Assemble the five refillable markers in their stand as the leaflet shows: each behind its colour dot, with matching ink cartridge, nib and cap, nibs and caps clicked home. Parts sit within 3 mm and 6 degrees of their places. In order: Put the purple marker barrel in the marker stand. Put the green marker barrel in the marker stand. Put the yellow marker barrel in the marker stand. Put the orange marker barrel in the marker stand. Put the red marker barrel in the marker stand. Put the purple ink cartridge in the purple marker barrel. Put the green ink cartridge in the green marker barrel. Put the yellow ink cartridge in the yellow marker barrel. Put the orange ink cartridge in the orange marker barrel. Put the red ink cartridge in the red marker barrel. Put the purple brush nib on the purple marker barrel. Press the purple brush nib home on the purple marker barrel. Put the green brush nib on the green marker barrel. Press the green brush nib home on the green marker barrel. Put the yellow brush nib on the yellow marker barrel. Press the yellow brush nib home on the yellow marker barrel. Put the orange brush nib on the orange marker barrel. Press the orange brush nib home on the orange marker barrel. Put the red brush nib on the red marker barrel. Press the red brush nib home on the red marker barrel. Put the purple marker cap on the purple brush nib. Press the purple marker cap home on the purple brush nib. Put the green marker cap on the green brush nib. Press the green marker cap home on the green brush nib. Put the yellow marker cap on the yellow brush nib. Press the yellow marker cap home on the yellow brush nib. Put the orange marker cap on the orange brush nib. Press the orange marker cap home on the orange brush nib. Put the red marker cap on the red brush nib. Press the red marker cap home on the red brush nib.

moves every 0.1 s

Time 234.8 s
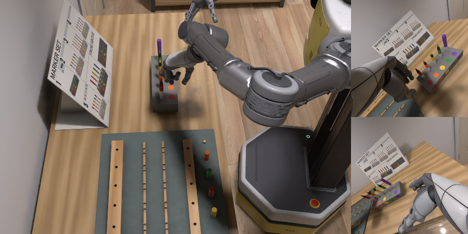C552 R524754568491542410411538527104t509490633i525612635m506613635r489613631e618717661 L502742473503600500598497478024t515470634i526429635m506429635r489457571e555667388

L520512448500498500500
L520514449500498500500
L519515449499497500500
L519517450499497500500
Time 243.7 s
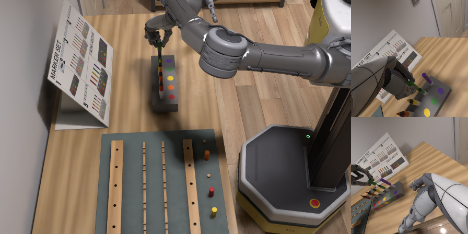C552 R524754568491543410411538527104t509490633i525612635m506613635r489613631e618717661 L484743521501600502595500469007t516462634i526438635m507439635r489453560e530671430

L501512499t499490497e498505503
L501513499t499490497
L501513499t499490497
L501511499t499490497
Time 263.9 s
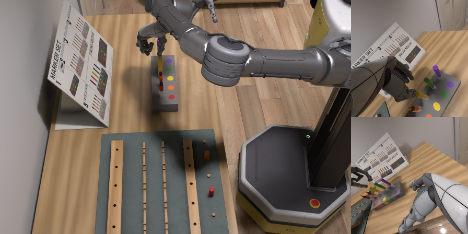C552 R523754568491543410411538527104t509490633i525612635m506613635r489613631e618717661 L479743512506600498595494469025t515470635i526429636m507429635r489457571e531672424

L505492491500496500500
L510491481500492501500
L516494470500486501500
L520497462499482501500
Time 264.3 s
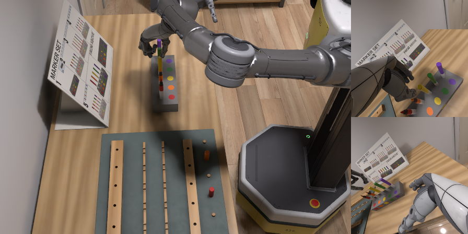C552 R524754568491542410411538527104t509490633i525612635m506613635r489613631e618717661 L483741505505600499598495480024t515470635i526429636m507429635r489457571e534668419

L522499458499480500500
L523500457499480500500
L523500457499480500500
L523501457499480500500
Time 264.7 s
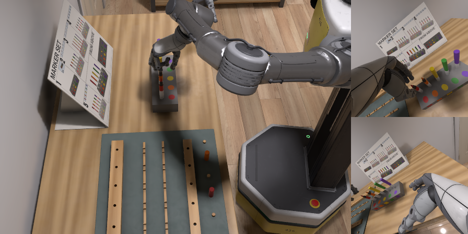C552 R524754568491542410411538527104t509490633i525612635m506613635r489613631e618717661 L492741488504600500600496508024t515470635i526429636m507429635r489457571e540664409

L522503457499479500500e513493482
L522505457499479500500
L522507458498479500500
L522510458498479500500
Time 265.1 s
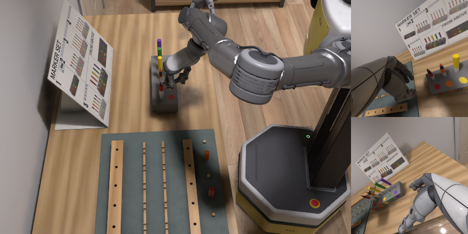C552 R524754568491542410411538527104t509490633i525612635m506613635r489613631e618717661 L501743471503600501593497537024t515470635i526429636m507429635r489457571e546662401

L521512459499479500500
L521515460499480500500
L521517460499480500500
L521519460499479500500
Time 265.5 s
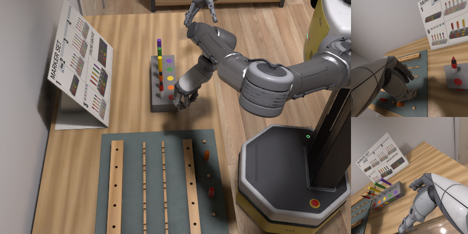C552 R524754568491542410411538527104t509490633i525612635m506613635r489613631e618717661 L510749455502600501579498561024t515470635i526429636m507429635r489457571e551665393

L521520460499479500500
L521519461498479500500e507508488
L521519460498479500500e509508486
L521521461499480500500e510511485
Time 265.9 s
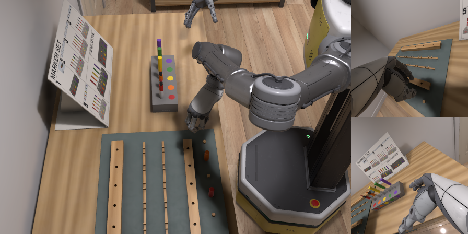C552 R523754568491543410411538527104t509490633i525612635m506613635r489613631e618717661 L518757439501600501557499582024t515470635i526429636m507429635r489457571e556668386

L521525462499480500500e509514485
L517527469499484501500e504514490
L511525481499490500500
L505518491500495500500
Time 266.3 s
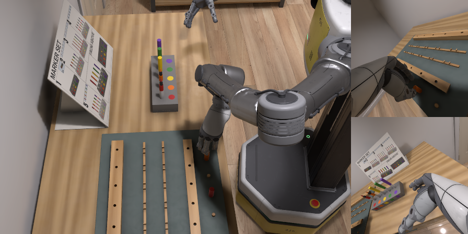C552 R524754568491543410411538527104t509490633i525612635m506613635r489613631e618717661 L525767427500600500538500593024t515470635i526429636m507429635r489457571e558674381

L502509497
hold
hold
hold
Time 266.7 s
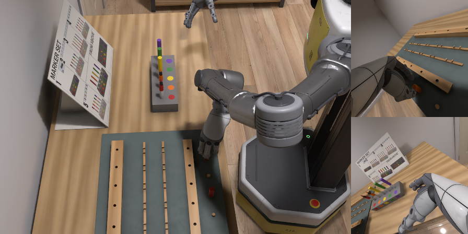C552 R523754568491543410411538527104t509490633i525612635m506613635r489613631e618717661 L526770426500600500536500593024t515470635i526429636m507429635r489457571e558675381

hold
hold
L500499501
hold
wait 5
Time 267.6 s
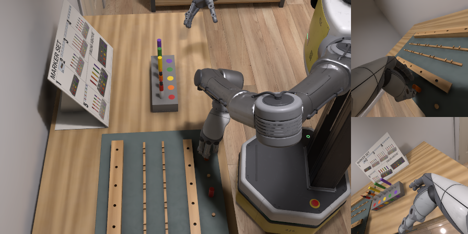C552 R524754568491543410411538527104t509490633i525612635m506613635r489613631e618717661 L525770426500600500536500593024t515470635i526429636m507429635r489457571e558675381

L502506499
L502513499499500500500
L502518499
L501517499t501497500i500502500m500502500
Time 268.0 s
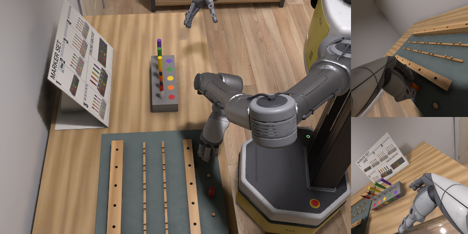C552 R523754568491543410411538527104t509490633i525612635m506613635r489613631e618717661 L526775426500600499536501593024t515470635i526429636m507429635r489457571e556678382

L501512500t501494500i500506500m500505500
L502506499t501494500m500505500
Lt501495500i500506500m500505500
Lt501495500i500506500m500505500
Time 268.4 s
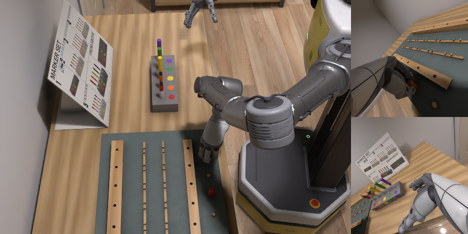C552 R524754568491543410411538527104t509490633i525612635m506613635r489613631e618717661 L526778426500600499536501593011t516463635i526436636m507435635r489457571e554680383

Lt501495500i500506500m500505500
Lt500500499i500501499m500505500
L500500500t501495498i499504498m500501499
Lt501490497i499505498m500502498r500500498
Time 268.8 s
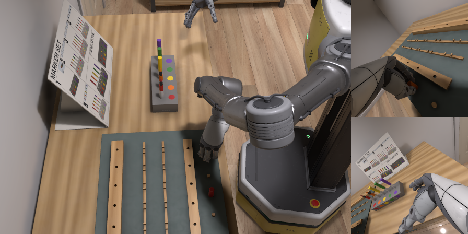C552 R524754568491543410411538527104t509490633i525612635m506613635r489613631e618717661 L526778426500600499536501593009t516463635i526438635m507438635r489457571e554680383

L501498500t501488497r500500497
L501491500t501490498i499505499m499503499r500500497
L501482500500501500500t501491497i498506498m499504498r500500497
L499472504500503500500t501492498r500500497
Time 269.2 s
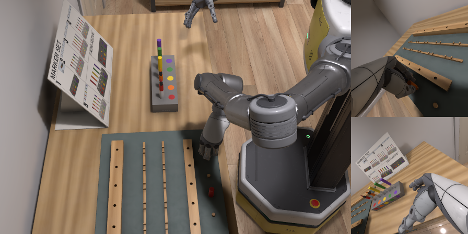C552 R523754568491543410411538527104t509490633i525612635m506613635r489613631e618717661 L526773426500600499537500593007t517461634i526438636m506437635r489457567e556678382

L496465509500506500500t501492497r500500497
L491464519500512500500
L486468527500517500500t501489497i499506498m500504499r500499497e497481511
L484473531500519500500t501489497
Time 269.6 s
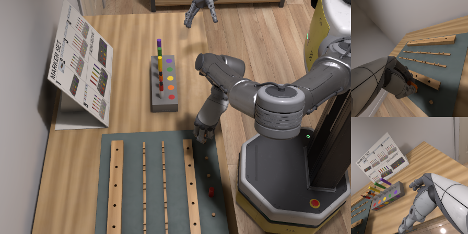C552 R524754568491543410411538527104t509490633i525612635m506613635r489613631e618717661 L521759435500600499554501584007t517461634i526438636m506438635r489456564e557671383

L483477531500520500500t501489497r500499497
L484479531500520500500t501489497i498507498m500505498
L484479531501520500500t501488496r500499498
L485480531501520500500t500488496
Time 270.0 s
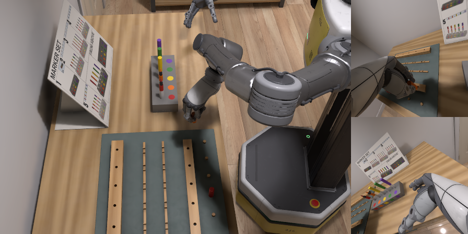C552 R523754568491543410411538527104t509490633i525612635m506613635r489613631e618717661 L514751448501600499575500566007t517461634i526438636m507438635r489455561e555666389

L484480531501520501500t500488496r499498499
L484481531500520501500t500488496
L484481531501520501500t500488496
L484483531501520500500t500488496e495492511
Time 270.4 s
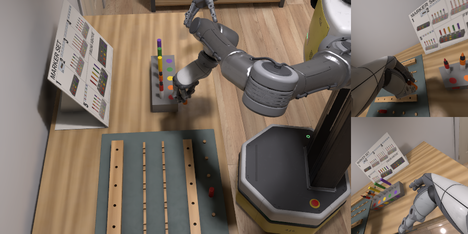C552 R523754568491543410411538527104t509490633i525612635m506613635r489613631e618717661 L506743461500600499591500542007t517461634i526438636m507438635r488453560e552663393

L483485532501520500500t500488496
L483487533501520501500t500488496
L483489533501520501500t500488496
L483491533501520500500t500489496
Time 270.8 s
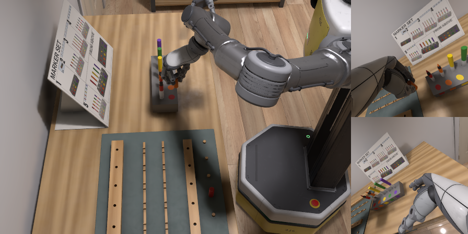C552 R524754568491543410411538527104t509490633i525612635m506613635r489613631e618717661 L499738475500600499599500514007t517461634i526438636m507438635r488453560e549661398

L482493533501520500500t500489496
L481496534501520501500t500488496
L482498534501520501500t499488496
L483501533501519500500t499488496
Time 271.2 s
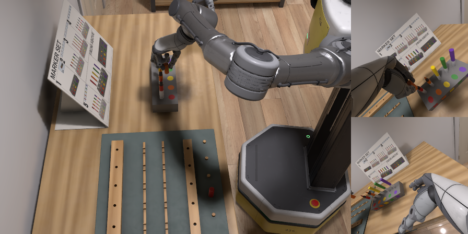C552 R523754568491543410411538527104t509490633i525612635m506613635r489613631e618717661 L491737489500600499599500486007t517461634i526438636m507438635r488453560e544662405

L484504531501518500500t499489496
L487509523502513501500t499489496e488510514
L492512514502508501500t499489497
L497509505t499489497
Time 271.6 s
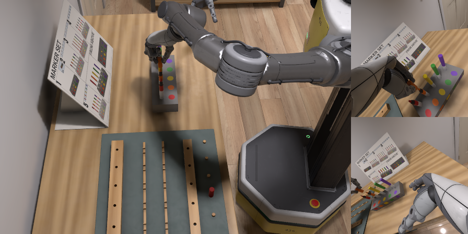C552 R523754568491543410411538527104t509490633i525612635m506613635r489613631e618717661 L486740498500600499595500470007t517461634i526438636m507438635r488453560e539666410

L500504500501501500500t499488497
L501500498t499488496
Lt499488496
Lt499488496
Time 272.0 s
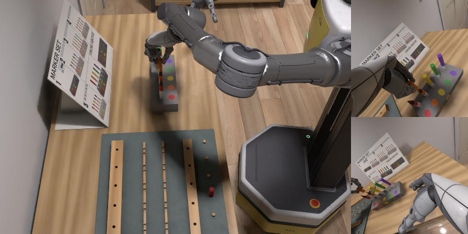C552 R524754568491543410411538527104t509490633i525612635m506613635r489613631e618717661 L485741498500600500595500469007t517461634i526438636m507438635r488453560e538667410

Lt499488496
Lt499489496
Lt498489496m500505497
L501499498t498489496
Lt498488497
Lt498488496m500505498
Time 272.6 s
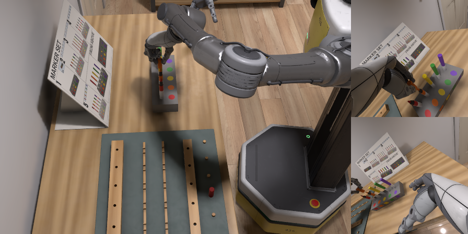C552 R524754568491543410411538527104t509490633i525612635m506613635r489613631e618717661 L485741498500600500595500469007t517462634i526438636m507438634r488453560e538667410

Lt498492498i499505498m500503499
Lt498492498
Lt498492498
Lt498491498
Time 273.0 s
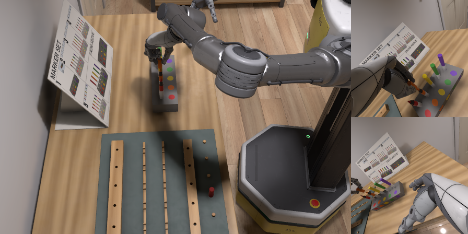C552 R524754568491543410411538527104t509490633i525612635m506613635r489613631e618717661 L485741498500600500595500469008t516462635i526439636m507438635r488453560e538667410

Lt498491497
Lt498491497
Lt498491497
Lt497491498
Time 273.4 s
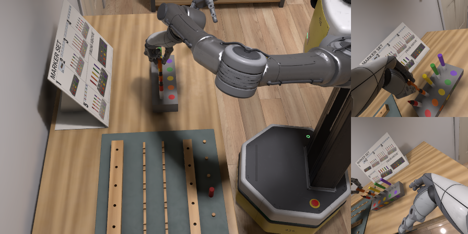C552 R524754568491543410411538527104t509490633i525612635m506613635r489613631e618717661 L485741498500600500595500469007t516462635i526438636m507438635r488453560e538667410

L502500499501500500500t497491498
L502502498502500499500t497491497
L502505498503500499500t497491497
L501509498t497491497
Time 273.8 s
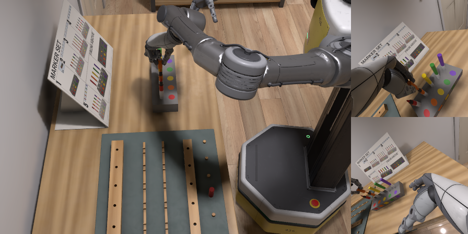C552 R524754568491543410411538527104t509490633i525612635m506613635r489613631e618717661 L486742498501600502595500469007t516462635i526438636m507438635r488453560e539668409

L501512499t497491497
L501514500t497491497
L502514500t497491497
L501512499t497491497
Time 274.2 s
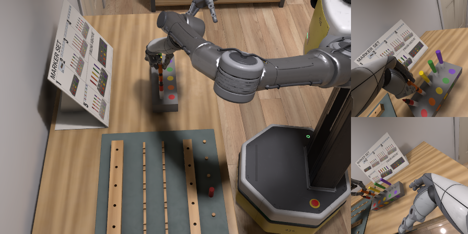C552 R523754568491543410411538527104t509490633i525612635m506613635r489613631e618717661 L486748498501600503595500469007t516462635i526438636m507438635r488453560e537671409

L501508498t497491497
L501505498t497491498
L501502499t499495499i500502500m500502500
Lt500499500i500499500m500501500
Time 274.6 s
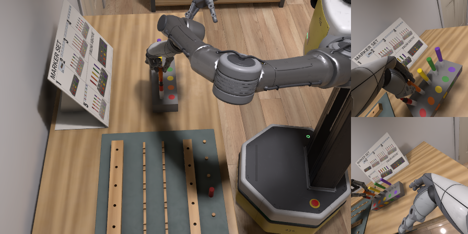C552 R524754568491543410411538527104t509490633i525612635m506613635r489613631e618717661 L486750498501600503595500469008t516462635i526438636m507438635r488453560e537672410

Lt500501500m500499500
L501500499
Lt500501500i500499500m500499500
Lm500498500
Lt499505499i500494500m500494500
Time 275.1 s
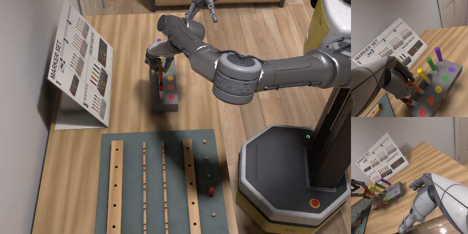C552 R524754568491543410411538527104t509490633i525612635m506613635r489613631e618717661 L486750498501600503595500469012t516464635i526436636m507435635r488453560e537672410

Lt499506499i500492500m500492500r500502505
Li500494499m500495500r500501505
Li500498500r500501506
Lr501501506
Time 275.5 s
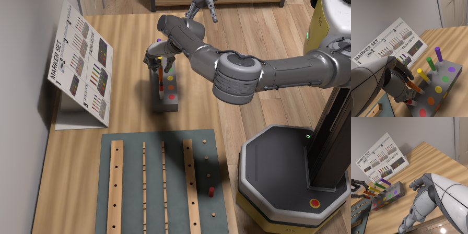C552 R524754568491543410411538527104t509490633i525612635m506613635r489613631e618717661 L486750498501600503595500469024t515470634i526429636m507429635r489455566e537672410

hold
L501496499r500501504
L501489499499500499500r500501502
L500484499498500498500
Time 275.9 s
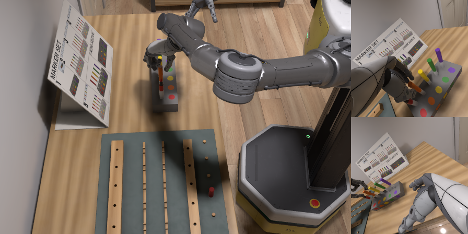C552 R523754568491543410411538527104t509490633i525612635m506613635r489613631e618717661 L486748498502600502595499469024t515470634i526430636m507429635r489456571e537671410

L500484500497501497500
L496488502497501497500
L490494504498500498500
L487499504498500498500
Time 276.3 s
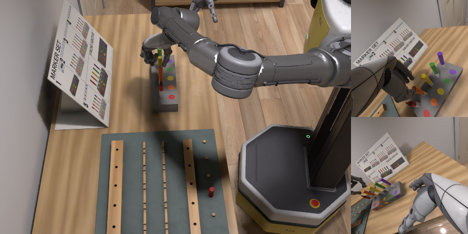C552 R524754568491543410411538527104t509490633i525612635m506613635r489613631e618717661 L483744499505600498595494469024t515470634i526430636m507429635r489457571e536670412

L489501503499500499500
L493503501
L498507500
L500509498
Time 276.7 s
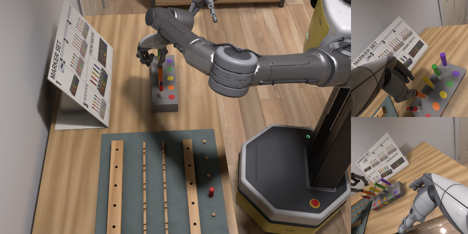C552 R524754568491543410411538527104t509490633i525612635m506613635r489613631e618717661 L480745500506600498595494469024t515470634i526430636m507429635r489457571e535671415

L500512497
L499514497t500500501
L499515497
L499516496
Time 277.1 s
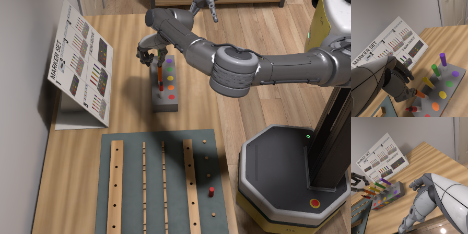C552 R524754568490542410411538527104t509490633i525612635m506613635r489613631e618717661 L480746500507600498595493469021t516467633i526430636m507429635r489457571e534672415

hold
L500513496t499504502
L501507497
L501500498t499504502
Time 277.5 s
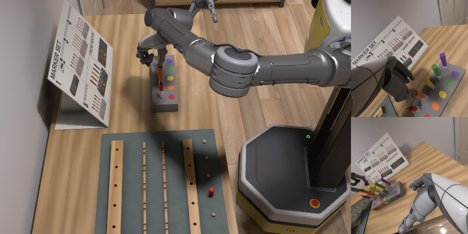C552 R524754568491542410411538527104t509490633i525612635m506613635r489613631e618717661 L480746500507600498595492469025t515470635i526430636m507429635r489457571e534672415

L502494498
L503491498
L503492499t500499499
hold
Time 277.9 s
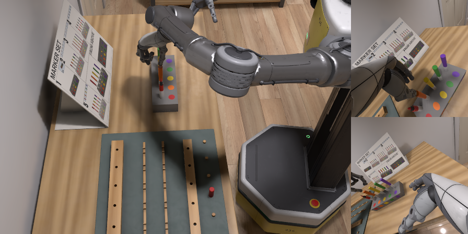C552 R524754568491543410411538527104t509490633i525612635m506613635r489613631e618717661 L480743500506600498595493469025t515471635i526430636m507429635r489457571e535671414

Lt500499499
hold
L502497495t500499500e502497499
L505493490
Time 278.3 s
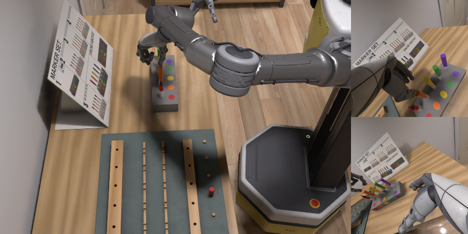C552 R523754568491542410411538527104t509490633i525612635m506613635r489613631e618717661 L480743499506600498595494469024t515470634i526430636m507429635r489457571e535670414

L510491478500499501500
L516494464500498501500
L520498452501497501500
L523501447501497500500
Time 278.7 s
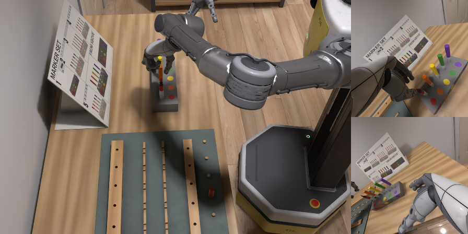C552 R524754568491542410411538527104t509490633i525612635m506613635r489613631e618717661 L487741484504600499596496472024t515469634i526430636m507429635r489457571e543668402

L523502446500497500500
L523504447499497500500e533500459
L523507447500497500500e536501461
L523509447500497500500
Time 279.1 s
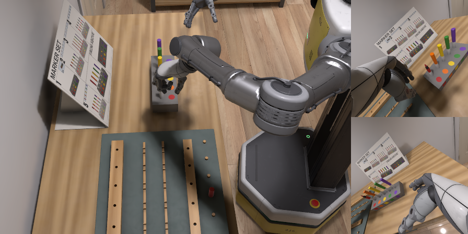C552 R524754568491542410411538527104t509490633i525612635m506613635r489613631e618717661 L497743463503600499597497476024t515469634i526430636m507429635r489457571e558668384

L523511447500497500500
L523512448500497500500
L523514448
L522515449499497500500
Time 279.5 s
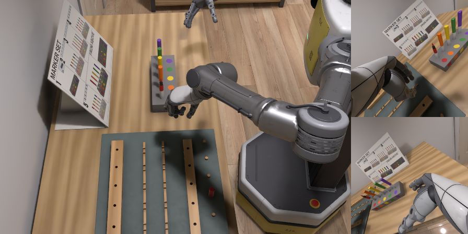C552 R524754568491543410411538527104t509490633i525612635m506613635r489613631e618717661 L506749441502600500598498479024t515469634i526430636m507429635r489457571e577671370

L522515449500497500500
L522515449500497500500
L523514449500497500500
L523514449500497500500
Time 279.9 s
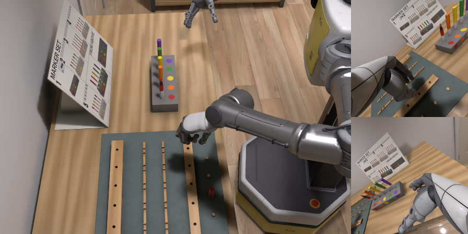C552 R524754568491543410411538527104t509490633i525612635m506613635r489613631e618717661 L516755420502600500599498484024t515469634i526430636m507429635r489457571e597674361

L522515450500497501500
L522515449500497501500
L521516451500497501500e540503496
L520519454500497500500e534503497
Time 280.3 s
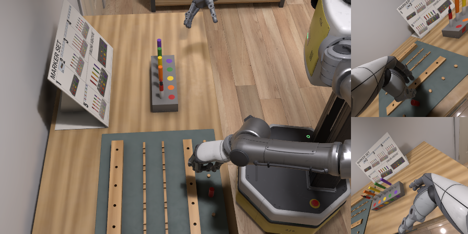C552 R524754568491543410411538527104t509490633i525612635m506613635r489613631e618717661 L525762400500600500599500488024t515469634i526430636m507429635r489457571e616675359

L516522464500498500500
L510522478
L505517490
hold
